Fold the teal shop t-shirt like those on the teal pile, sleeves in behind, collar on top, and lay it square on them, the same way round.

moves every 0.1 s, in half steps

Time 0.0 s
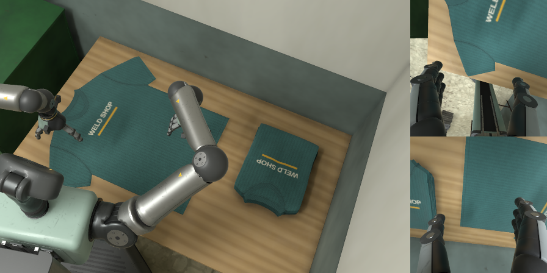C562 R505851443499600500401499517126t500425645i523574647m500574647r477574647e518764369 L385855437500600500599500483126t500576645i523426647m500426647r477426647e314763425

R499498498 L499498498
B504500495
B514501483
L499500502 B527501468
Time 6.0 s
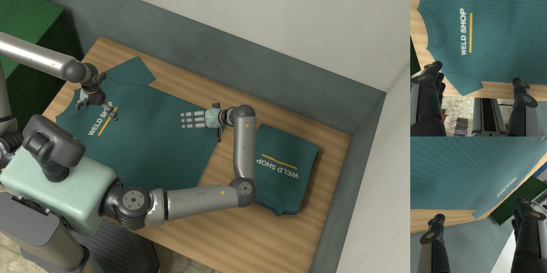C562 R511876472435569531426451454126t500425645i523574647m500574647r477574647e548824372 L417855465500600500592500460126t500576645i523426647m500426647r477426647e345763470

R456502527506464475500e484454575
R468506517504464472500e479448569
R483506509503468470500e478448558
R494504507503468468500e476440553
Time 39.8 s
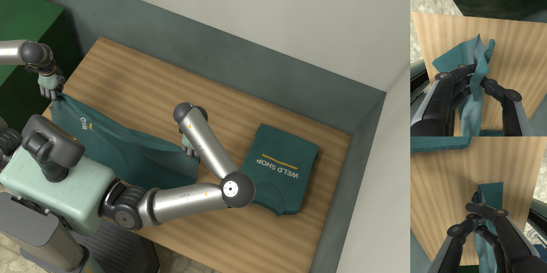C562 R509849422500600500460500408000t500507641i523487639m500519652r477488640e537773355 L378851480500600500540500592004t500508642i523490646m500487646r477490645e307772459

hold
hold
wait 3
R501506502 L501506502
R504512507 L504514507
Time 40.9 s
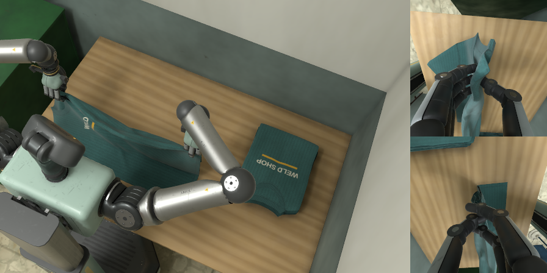C562 R511854427500600499460499408000t500507641i523487639m500519652r477488640e538774359 L380856484500600500540500591004t500508642i523490646m500487646r477490645e310773463

R510516522 L510518524
R513514527 L513516527
R515514532 L514514531
R517514534 L515514534
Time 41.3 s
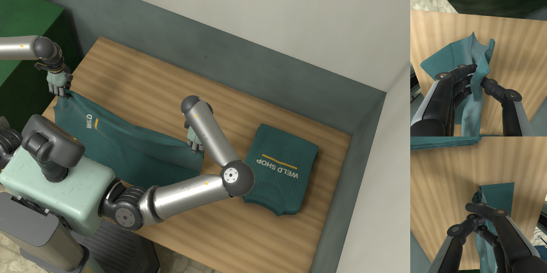C562 R513858432500600500460500408000t500507641i523487639m500520652r477488640e538774364 L382860489500600500540500591004t500508642i523490646m500487646r477490645e314774466

R516512536e492494533 L514514536e529496515
R515514534e492494533 L514516536
R515516532 L513516533
R516518530 L512520529
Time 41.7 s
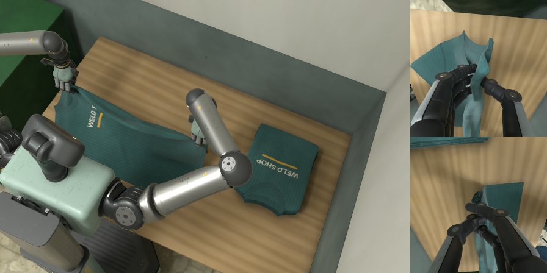C562 R517862441500600499460499408000t500507641i523487639m500520652r477488640e536774371 L386864499500600500540500591004t500508642i523490646m500487646r477490645e320774470

R514520529 L512522529
R512522529 L513524527
R511524526 L511524524
R511524524 L510524524
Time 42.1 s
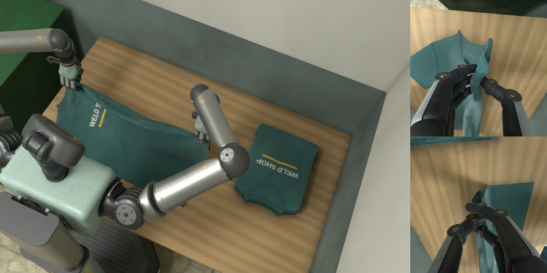C562 R520867448500600499460499408000t500507641i523487639m500519652r477488640e536776378 L389869505500600500540500592004t500508642i523490646m500487646r477490645e325776473

R510522522 L510526522
R509522519 L509524519
R507522517 L507522517
R508520515 L507520512
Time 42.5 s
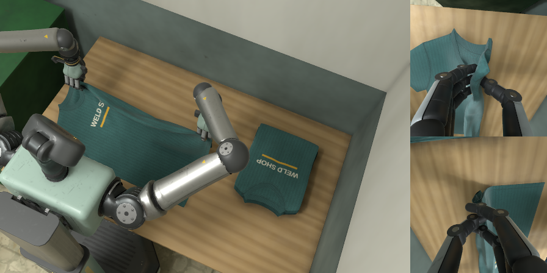C562 R522872452500600499460499408000t500508641i523487639m500520652r477488640e535778383 L390875509500600500540500591004t500508642i523490646m500487646r477490645e328779476

R507518512 L505518510
R503514509 L503516509
R501508504
L500502500
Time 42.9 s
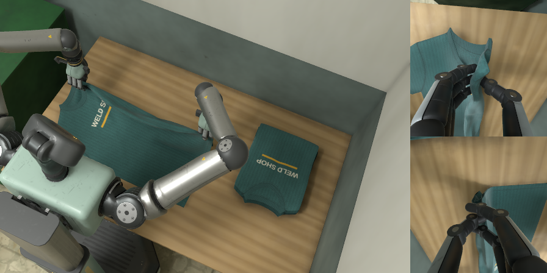C562 R524876456500600500460499408000t500507641i523487639m500520652r477488640e535780385 L392879512500600500540500592004t500508642i523490646m500487646r477490645e330781478

hold
hold
hold
hold
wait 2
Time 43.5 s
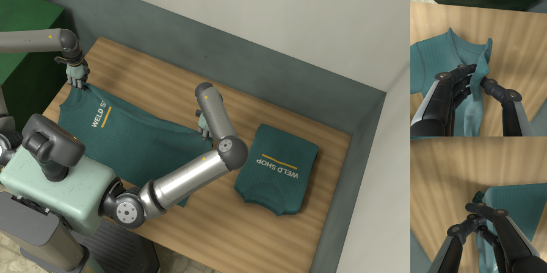C562 R524876455500600500460500408000t500508641i523487639m500520652r477488640e535780385 L392879512500600500540500592004t500508642i523490646m500487646r477490645e330781478

R501504502 L501504502
R504512507 L504510507
R507516512 L505516512e513520512
R506518514501500498500 L506516514e512524514
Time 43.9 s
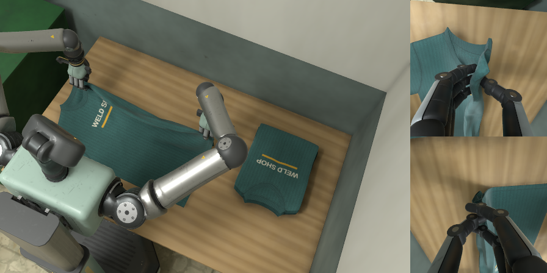C562 R525879458500600500460500408000t500507641i523487639m500520652r477488640e535781387 L393882514500600500540500592004t500508642i523490646m500487646r477490645e332783479

R508520515e502524521 L506518514
R508522515 L507520517
R509524517 L509522519
R511524520 L510522522
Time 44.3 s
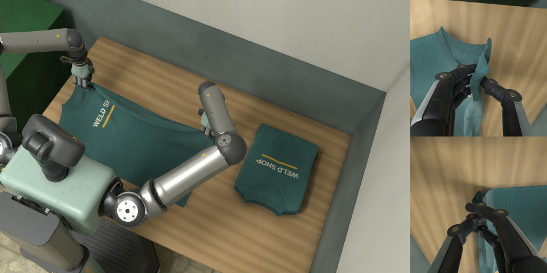C562 R526883461500600500460500408000t500507641i523487639m500520652r477488640e535785392 L395886518500600500540500591004t500508642i523490646m500487646r477490645e335786482

R510526522e496528528 L510524524e523526515
R510528524e498536529 L510526524e520536516
R511528524e495532532 L511526524
R513528525 L513524527
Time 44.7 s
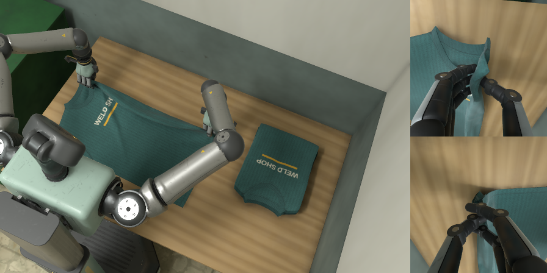C562 R529891468500600500460500408000t500508641i523487639m500520652r477488640e534791397 L397893525500600500540500591004t500508642i523490646m500487646r477490645e340792485

R513526527 L513522527
R515526527 L513524527
R515526527 L512524529
R513526527e488538534 L512524529e534532510
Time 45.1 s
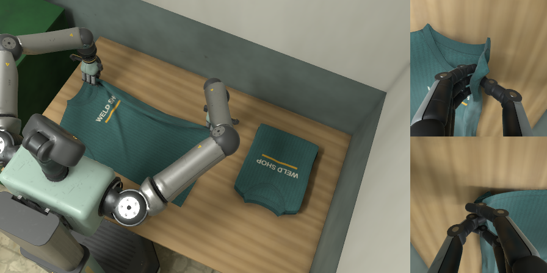C562 R533897474500600500460500408000t500507641i523487639m500520652r477488640e531796404 L400898531500600500540500591004t500508642i523490646m500487646r477490645e347796487

R512524529 L513522527e530540511
R513524527 L511522524
R513520527 L510520524500500500500
R511520524 L510518522
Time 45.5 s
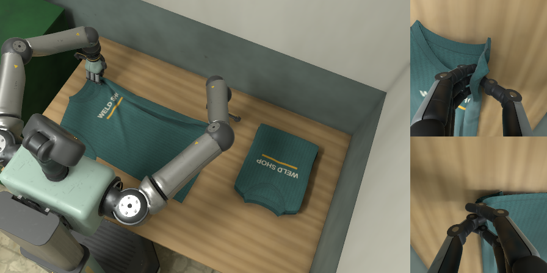C562 R535902481500600500460500408000t500507641i523487639m500520652r477488640e528802410 L403903537500600499540501591004t500508642i523490646m500487646r477490645e353802489

R511516524 L509516519498500501500
R510516522 L509514519495500503500
R511514520 L507514517495500503500
R509514519 L506512514
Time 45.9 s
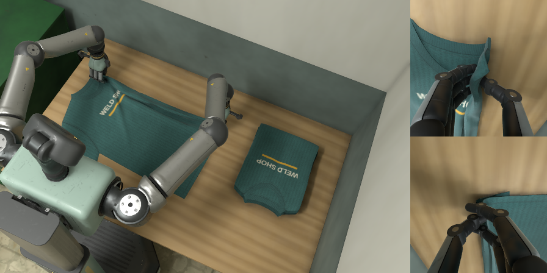C562 R538906486500600500460500409000t500508641i523487639m500520652r477488640e524806416 L405907541498600496540504591004t500508642i523490646m500487646r477490645e362806489

R506510516e477534527 L505510512498500501500
R505508512 L503508509498500501500
R503504505
R500500500
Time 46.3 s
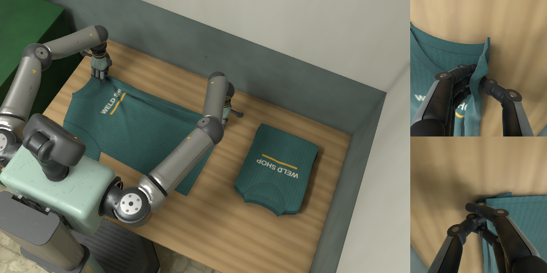C562 R539908489500600500460500408000t500507641i523487639m500520652r477488640e520811420 L406909544497600494541506591004t500508642i523490646m500487646r477490645e368809489

hold
L499498498
hold
hold
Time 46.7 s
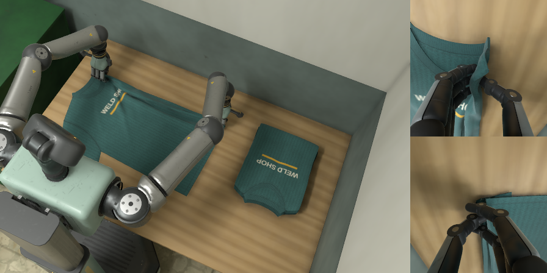C562 R539908489500600500460500409000t500508641i523487639m500520652r477488640e520811420 L406909544497600494541506591004t500508642i523490646m500487646r477490645e368809489

hold
hold
R499500496 L497498495
hold
L497500497
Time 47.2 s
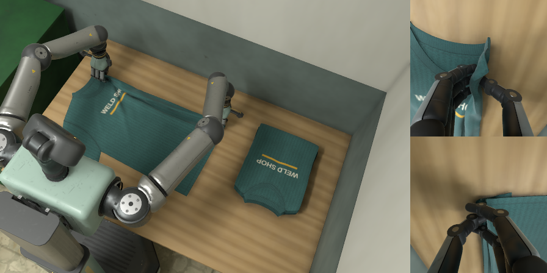C562 R539908489500600500460500409000t500507641i523487639m500520652r477488640e521811420 L406909543497600494541506591004t500508642i523490646m500487646r477490645e367809489

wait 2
L499498498
R501498498t500515488i500502501m500468486r500502500 Lt500494498m500505499
R500496500502500499500t500502496i500513505m500479491r500513504 L500498500t500501500i500499500m500502500r500499500
R500496500t500492502i500514507m500481493r500514506 L501496502502500499500t500507502i500495501m500498500r500495501
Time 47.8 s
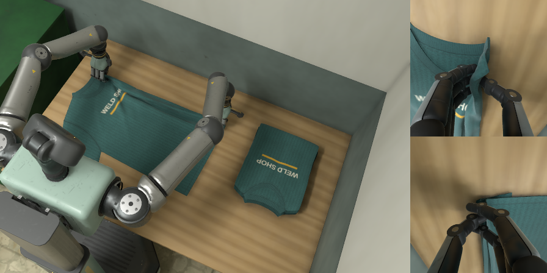C562 R539908489500600501460501409000t500506641i523490640m500519652r477491640e521811419 L406909544497600494541506591004t500509643i523490646m500487646r477490645e368810489

R500496500502500499500t500486504i500517507m500488495r500517507 L502496501505500497500t500512502i500491501m500494500r500491501
R500496500505500497500i500509504m500485495r500508504 L500496500505500497500t500509502i500496500m500497500r500495501
R499496502t500485503i500508502m500493496r500507502 L499498502505500497500t500508501i500495500m500495500r500494500
R502496501502500499500t500498499i500502500m500494497r500502500 L501498502505500497500t500504500i500498500m500498500r500498500
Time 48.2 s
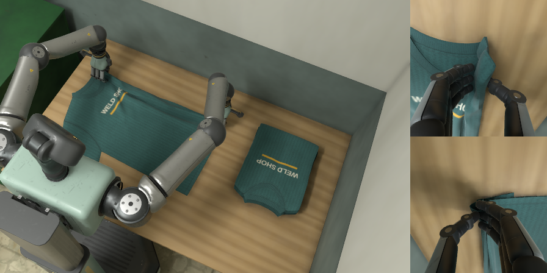C562 R540908490502600503460504409000t500491646i523505647m500507647r477505646e522810418 L406908545499600498541502591018t500519645i523483646m500483646r477483646e365809489

R500498500502500499500t500498499i500504500m500502499r500504500 L501498502505500497500t500505500i500495500m500495500r500495500
R500498500504500499500t500501499i500502500m500502501r500502500 L502496501504500499500t500503500i500497500m500497500r500497500
R499496502504500499500t500497499i500505500m500505500r500505500 L501496502504500499500t500506500i500494500m500494500r500494500
R502496501503500497500t500498500i500503500m500503500r500503500 L501496502505500497500t500503500i500497500m500497500r500497500
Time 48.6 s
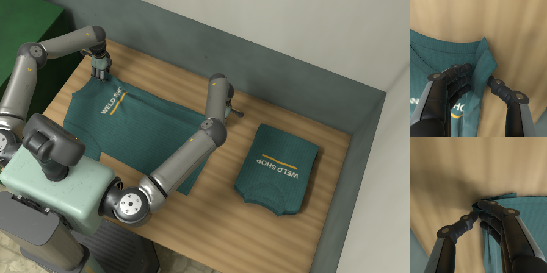C562 R540907491502600506460506409001t500489645i523509647m500508646r477509646e523810417 L407908546500600501541499591028t500523645i523478646m500478646r477478646e364808489

R500496500503500497500t500495500i500506500m500506500r500506500 L499498502t500505500i500495500m500495500r500495500
R499496502t500492500i500508500m500508500r500508500 L499498502505500497500t500505500i500495500m500496500r500495500
R499496502504500499500t500489500i500510500m500511500r500510500 L501496502
R500498500t500488500i500511500m500512500r500511500 L501496502505500497500m500498500
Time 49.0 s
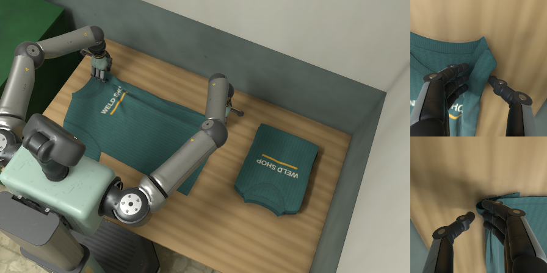C562 R540907492504600508460509409016t500482645i523517647m500516646r477517646e524809416 L407908547502600504541496591038t500529645i523473646m500473646r477473646e361808489

R502496501502500499500t500488500i500511500m500512500r500511500 L502496501
R500496500502500499500 L500496500502500499500
hold
hold
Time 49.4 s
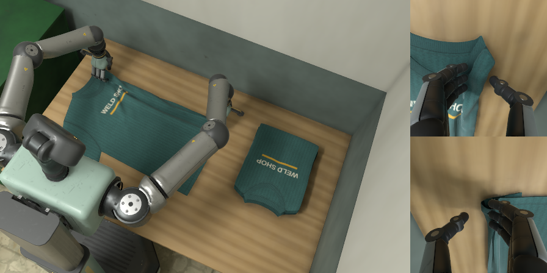C562 R541907492504599509460510409038t500472645i523527647m500527646r477526646e525809415 L408908548503600506541493591040t500530645i523472646m500472646r477472646e360808489

hold
hold
hold
R499498498 L501498502504500499500
R500496500502500499500 L504498507507500498500
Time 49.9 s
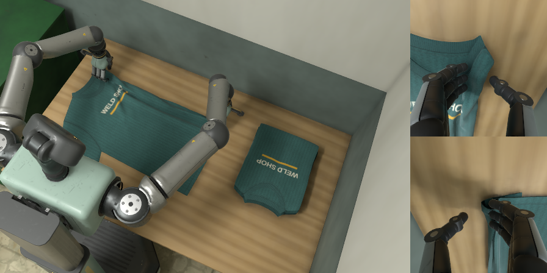C562 R541907493504599510460511409040t500470645i523528647m500528646r477527646e525809415 L408908549503600508541491591040t500530645i523472646m500472646r477472646e360808489

R501494502 L503496511507500496500
R501494502502500499500 L505494512508500494500
R499494502502500499500 L508494515510500495500
R501492502502500499500 L507494517512500495500
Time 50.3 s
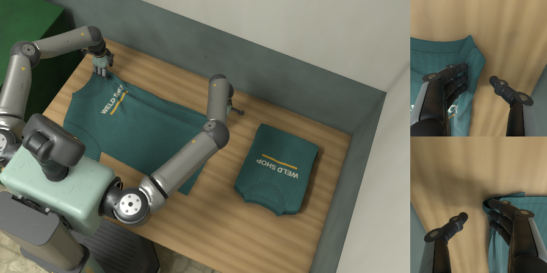C562 R541906494505599511460513409040t500470645i523528647m500528646r477527646e525809415 L409907552506599513540485590040t500530645i523472646m500472646r477472646e358808489

R501492502504500499500 L509494519512500495500
R501492502504500499500 L509494519512498493500
R501492502503500497500 L511496520514500494500
R501490504503500497500 L508496521514500494500
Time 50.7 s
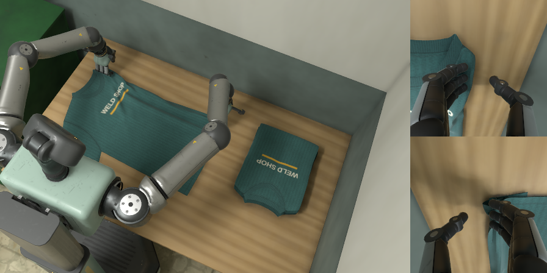C562 R542904495507599514460516410040t500470645i523528647m500528646r477527646e526808414 L412906558511596524539474588040t500530645i523472646m500472646r477472646e356808489

R500492506504500499500 L508494521512500493500
R503492505504500499500 L509494519512500493500
R503492503 L509494517512500495500
R501492502502500499500 L509494517512500495500
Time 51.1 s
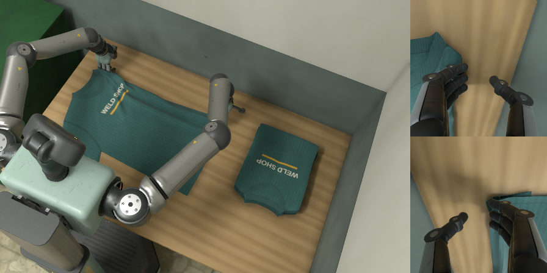C562 R543903497507598516460518410040t500470645i523528647m500528646r477527646e526808414 L414905563514593533538464586040t500530645i523472646m500472646r477472646e354809490

R499494502504500499500 L507496517512500495500
R501494502504500499500 L506496514510500495500
R502494501502500499500 L505496512507500496500
R500494500 L503496509507500496500
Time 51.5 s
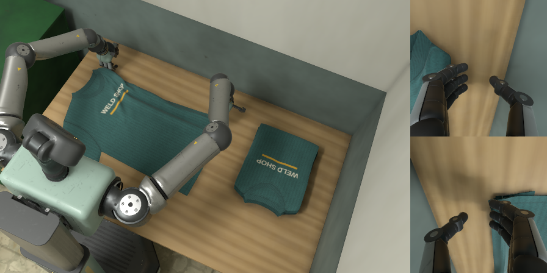C562 R543902498508598519460520410040t500470645i523528647m500528646r477527646e527807413 L416905566517591539537458583040t500530645i523472646m500472646r477472646e353809490

R500496500501500498500
L500498500
hold
hold
R496486493499500502500t500498500i500502500m500501500r500502500 L497484495498500501500t500501500i500499500m500498500r500499500
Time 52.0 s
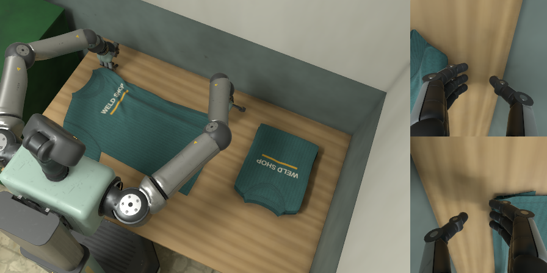C562 R543902498509598519460521411040t500470645i523528647m500528646r477527646e526807413 L416905567518590540536456582040t500530645i523472646m500472646r477472646e353810490

R495474490498500501500 L495468490495500503500t500502500i500498500r500498500
R494464486496500501500t500497500i500503500m500503500r500504500 L493458488493500504500t500503500i500497500m500497500r500497500
R493462483495500503500t500499500i500502500m500502500r500502500 L490456484491500503500t500502500i500498500m500498500r500498500
R491462481495500503500t500496500i500504500m500504500r500504500 L489456480490500505500t500504500i500497500m500497500r500497500
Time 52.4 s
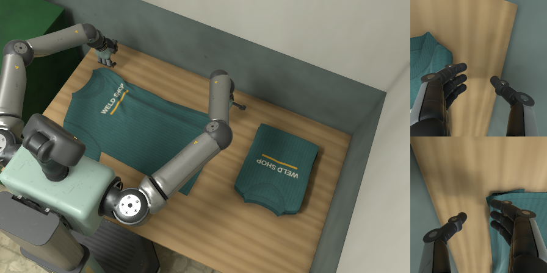C562 R542896496508598517460518410044t500468645i523530647m500530646r477530646e527803412 L415898565516592536537461584044t500532645i523470646m500470646r477470646e352805489

R490466478495500503500t500498500i500502500m500502500r500501500 L486458477490500505500t500502500i500498500m500498500r500498500
R487466475495500503500t500495500i500504500m500504500r500504500 L485462475488500505500t500504500i500496500m500496500r500496500
R484466470493500502500t500498500i500501500m500501500r500501500 L481462471488500505500t500502500i500498500m500498500r500498500
R483464466493500502500t500495500i500504500m500504500r500505500 L481462465488500507500t500505500i500496500m500496500r500496500
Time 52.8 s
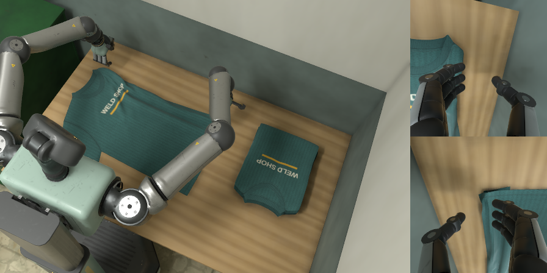C562 R540888490506599512460513409051t500465645i523534647m500533646r477533646e528798409 L412889559513595528539470587050t500535645i523466646m500466646r477466646e351799488

R482464463493500504500t500498500i500502500m500502500r500502500 L479462460488500507500t500502500i500498500m500498500r500499500
R479466458493500504500t500495500i500505500m500505500r500505500 L476464455488500507500t500505500i500495500m500495500r500496500
R476468455495500503500t500499500i500502500m500502500r500501500 L473466452488500507500t500502500i500498500m500498500r500498500
R475470453495500503500t500496500i500504500m500504500r500504500 L471468450488500507500t500505500i500496500m500496500r500495500
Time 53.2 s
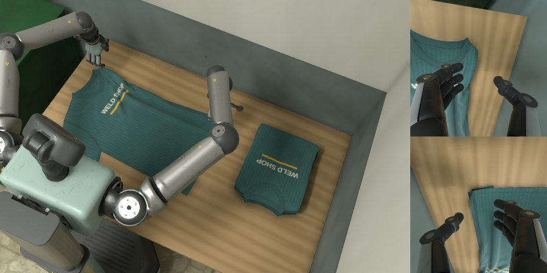C562 R536881482504600508460509409058t500462645i523537647m500537646r477537646e531794403 L407881550508598519540480589058t500538645i523463646m500463646r477463646e348794486

R473472450494500505500t500498500i500501500m500502500r500502500e507474475 L470470447486500506500t500502500i500499500m500499500r500498500
R472476448493500504500t500495500i500504500m500504500r500505500e503468476 L469474445486500504500t500504500i500496500m500496500r500496500
R472478448t500498500i500501500m500501500r500501500e501466475 L469478445488500505500t500502500i500498500m500498500r500499500
R472482448495500503500t500496500i500504500m500503500r500503500e504474472 L469484443490500505500t500503500i500497500m500497500r500497500
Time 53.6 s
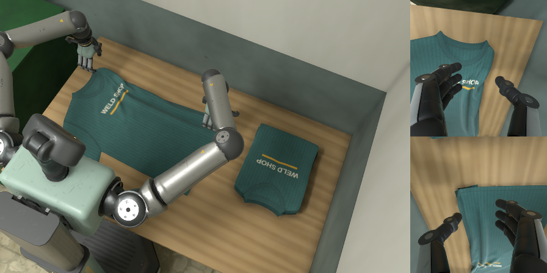C562 R531876472502600504460505408063t500459645i523539647m500540646r477540646e533787395 L401876540505599511540488591063t500541645i523460646m500460646r477460646e341790484

R473486450495500503500t500498500i500502500m500502500r500501500e508490473 L471486445490500505500i500499500r500499500e480482490
R476492453t500497500i500503500m500503500r500503500e511498476 L472490448490500505500t500503500i500498500m500498500r500497500e483480488
R478494456498500501500e509496478 L473492450491500503500t500502500e484480489
R479494460498500501500t500499500e503488482 L475496457493500502500e484480489
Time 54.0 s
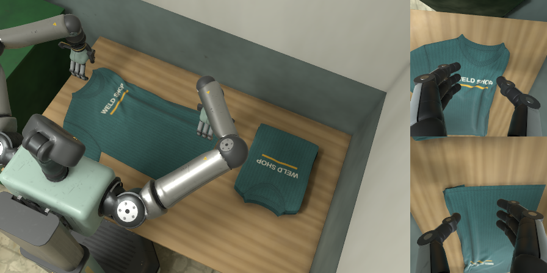C562 R525874460501600502460502408068t500456645i523542647m500542646r477542646e536785388 L394874527501600503540497591068t500544645i523458646m500458646r477458646e335785481

R481496465498500501500e498484485 L477498464493500502500
R487498479e495486494 L486498477
Re497498503
hold
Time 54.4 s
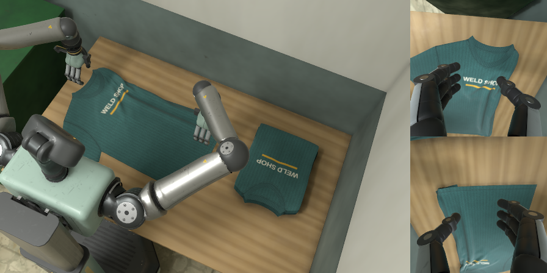C562 R522873456501600501460501408069t500456645i523543647m500543646r477543646e536782385 L391873522500600500540500592068t500544645i523458646m500458646r477457646e332784480

hold
hold
hold
R497496497
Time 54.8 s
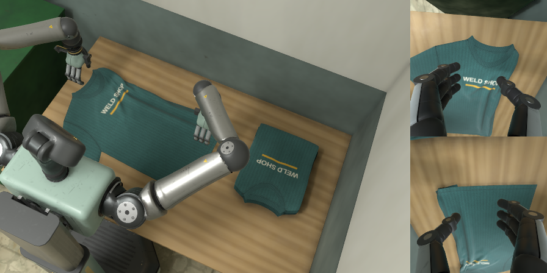C562 R522873456500600500460500408069t500456645i523543647m500543646r477543646e536782385 L391873522500600500540500591068t500544645i523458646m500458646r477457646e332784480

R499496498
hold
hold
R499498498
hold
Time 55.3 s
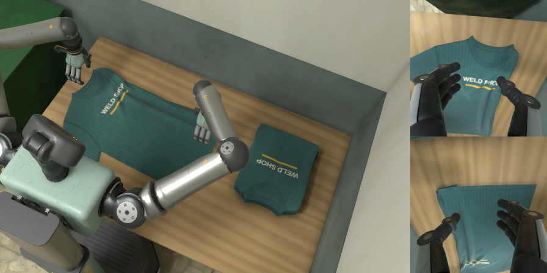C562 R522873456500600500460500408069t500456645i523543647m500543646r477543646e536782385 L391873522500600500540500591068t500544645i523458646m500458646r477457646e332784480

R494500492500502500500 L496502493
R489506482 L491508481500502500500
R483512472500502500500 L487512473500504500500
R479514465500504500500 L485516468
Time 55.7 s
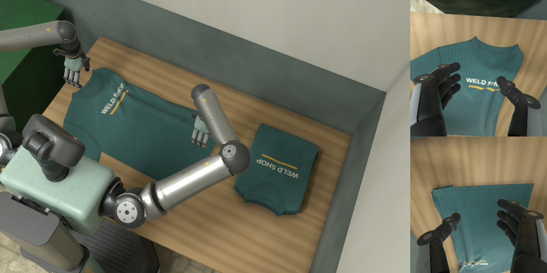C562 R520875452501600500458500409069t500456645i523543647m500543646r477543646e537783383 L390876518500600500542500591068t500544645i523458646m500458646r477457646e330785479

R478518462500504500500 L483520466500504500500
R478524462 L484524464
R477528460499504502500 L484530464500504500500
R477532460 L484534464500504500500
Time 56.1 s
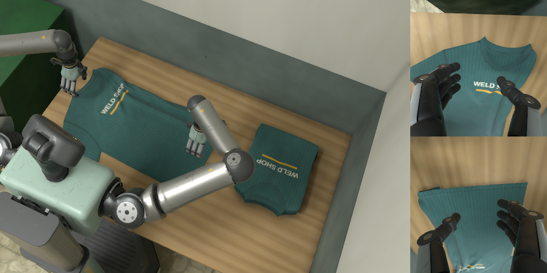C562 R515881443500600500456500410069t500456645i523543647m500543646r477543646e540786378 L386882510500600500545500590068t500544645i523458646m500458646r477457646e324788478

R478534462500504500500 L484536464500504500500e484512499
R479538465 L483538468
R481542467500502500500 L484542470500502500500
R483542472500502500500 L489544474
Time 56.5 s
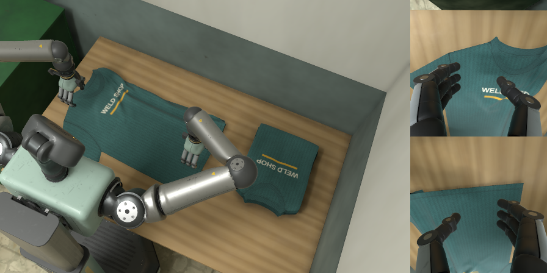C562 R511890436500600500454500411069t500456645i523543647m500543646r477543646e543791376 L383891504500600500546500589068t500544645i523458646m500458646r477457646e320791478

R487544475e503516503 L490544478
R489544480 L493544483
R492544485 L494544486
R492544485 L493544488e502532509
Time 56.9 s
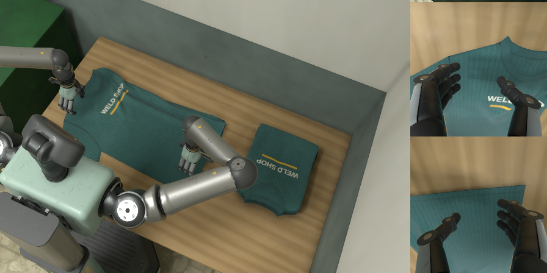C562 R509900433500600500454500411069t500456645i523543647m500543646r477543646e544795376 L382901500500600500546500589068t500544645i523458646m500458646r477457646e319797479

R493544488e508538507 L495542490e498536508
R495542490e509542505 L496540493
R498540493e507538506 L498536493
R499534496e505534506 L497532495
